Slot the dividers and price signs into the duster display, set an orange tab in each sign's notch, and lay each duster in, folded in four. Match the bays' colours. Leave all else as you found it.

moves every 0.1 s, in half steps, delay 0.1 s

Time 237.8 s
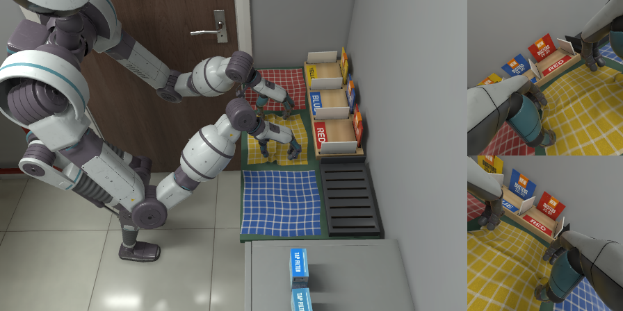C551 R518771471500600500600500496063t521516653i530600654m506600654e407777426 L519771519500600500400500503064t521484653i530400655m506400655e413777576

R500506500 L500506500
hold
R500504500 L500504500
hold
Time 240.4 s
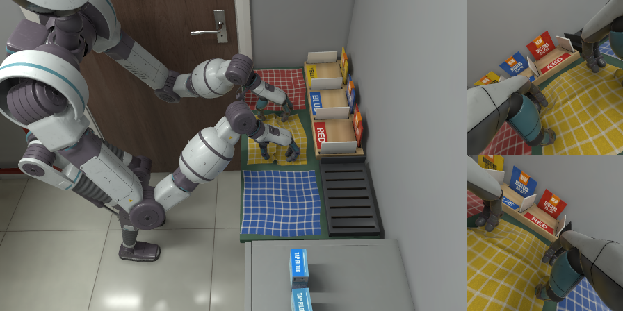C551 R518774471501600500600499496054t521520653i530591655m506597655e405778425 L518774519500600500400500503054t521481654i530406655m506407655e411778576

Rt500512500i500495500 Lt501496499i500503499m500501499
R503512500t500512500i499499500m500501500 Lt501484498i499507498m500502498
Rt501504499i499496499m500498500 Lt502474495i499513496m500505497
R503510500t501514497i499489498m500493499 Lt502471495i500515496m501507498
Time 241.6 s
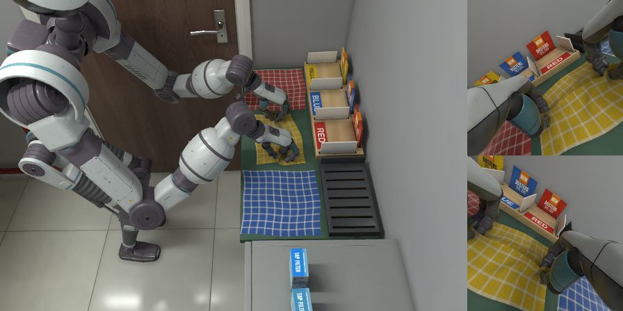C551 R518775471501600500600499496009t523549649i530568652m506588653e405778425 L519775519501600500400501503001t523450649i530430652m506426653e411778577

Rt500504499i500494498m500496500 Lt499505502
Rt500502500i499495499 Lt499505502i500500501
Rt500499501i499496500m500501501
Rt500497502i500498501 Lt500503501i500499501
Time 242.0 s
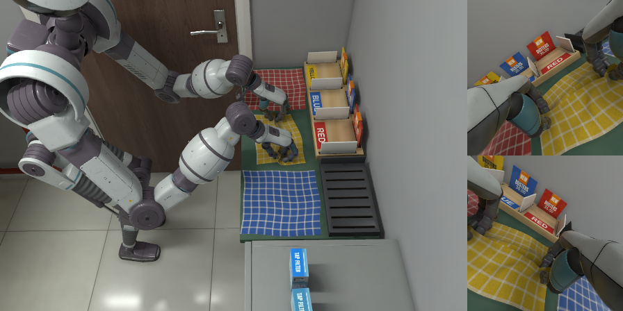C551 R518775471501600500600499496006t522549649i530568652m506582652e405778425 L519774519501600500400501503005t522455651i530431653m506427654e411778577

Rt500497501m500501501
Rt500497501i500499500 Lt500503501
Rt500497501 Lm500502500
Rt500497501i500501500m500501501 Lt500504501i500498500
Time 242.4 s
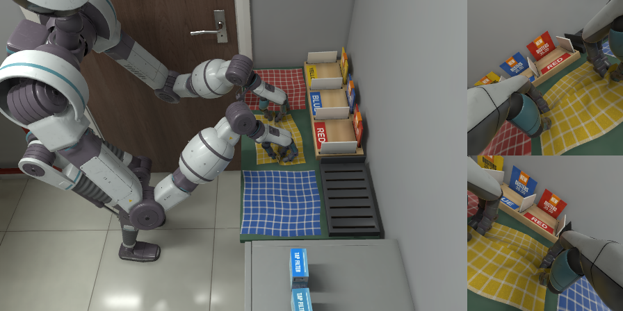C551 R518774471501600500600499496011t522544651i530567653m506583653e405778425 L519774519501600500400501503007t522456652i530431654m506427654e411778577

Rt500496501
Rt500499501i500499500m500500501 Lt500501500i500501500m500503500
R500506500t500507499i500494499m500498500 L498508499t501493498i500505499m500505499
Rt501515495i500489496m500495499 L497506500t501485496i500510497m500508498
R500504500t502518494i499487495m500493498 Lt502482494i500512495m501509497
Rt502516494i499487494 L500504500m501507498
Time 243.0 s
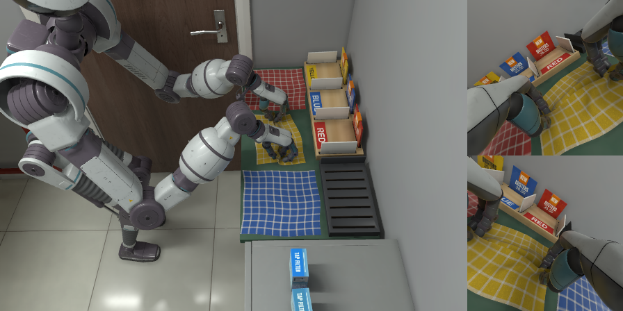C551 R518774471501600500600499496006t522548651i530566654m506581653e405778425 L519774518501600500400501504000t522452651i530432653m506430653e411778577

Ri499487495 Lt501485494i499513495m500506498
Ri500486495m500498500 L500502500
Lt501485494
Rt503516494i500485494m500498500 L500504500t502484494m501505498
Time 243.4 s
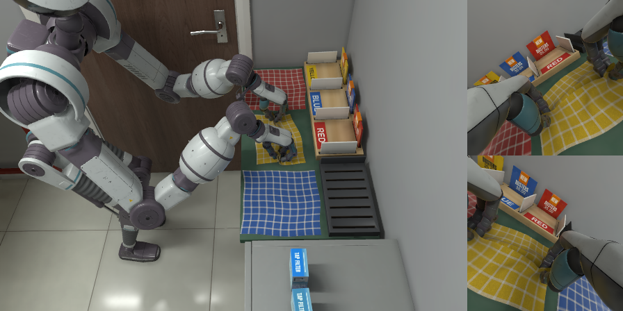C551 R518774471500600500600500496002t521549651i529566654m506576652e405778426 L519774518500600500400500503000t522451651i529432653m506434653e411778576

Rt503517494i499485494 Li500514495
R499504502
Rm500499500 Lt502483494
Rt503517494i499484494 Lm500505498
Rm500499500 L500504500
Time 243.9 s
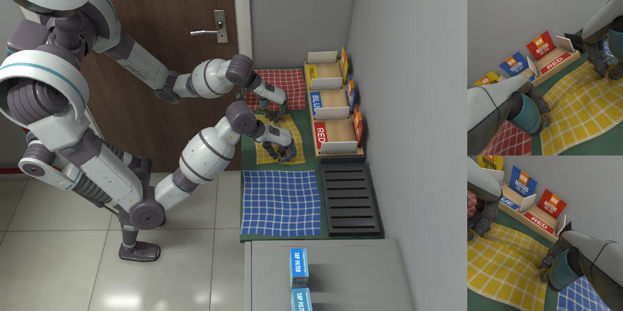C551 R518774471500600500600500496000t521549651i530566654m506574652e405778426 L519774519500600500400500503000t522451651i530433654m506435653e411778576

Rt503518494m500499500
Ri499484494m500498500 Li499514495
Rt503519493
Ri499483493 Lt502482493i499515494m500505498
Rt503520493i498483493m500498500 L500504500
R499504502 Lm500505498
Ri498483493
Rt504521492i501481492 Lt502481493
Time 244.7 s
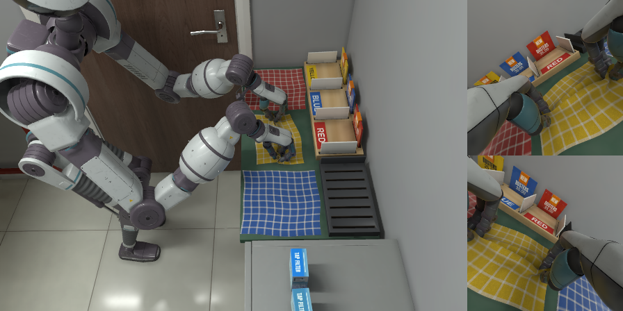C551 R518774472500600500600500496000t519549652i528566655m506571652e405778426 L519774519500600500400500503000t522452652i529433654m506436653e411778576

Rm500499499
L500502500
R500500500i497482493 L500500500m500505498
R499496502 L500496500
